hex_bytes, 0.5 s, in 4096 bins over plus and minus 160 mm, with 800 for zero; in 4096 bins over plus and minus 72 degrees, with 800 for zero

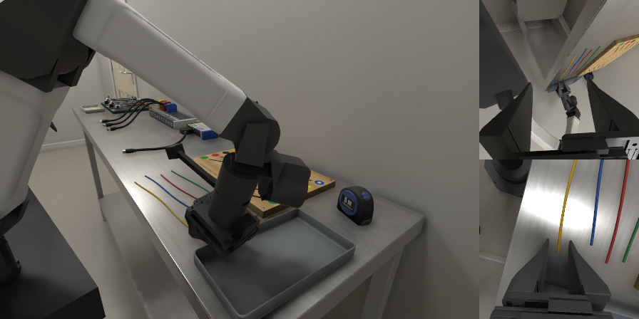R -73 303 401, -25 93 27, 66 -3 75, 27. L -515 204 642, 76 62 -20, 49 -35 80, 75. Camera 319, 1 38 93, 100 -2 0

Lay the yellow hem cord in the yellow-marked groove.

7FF7D0828816804808F71800800800800800800000
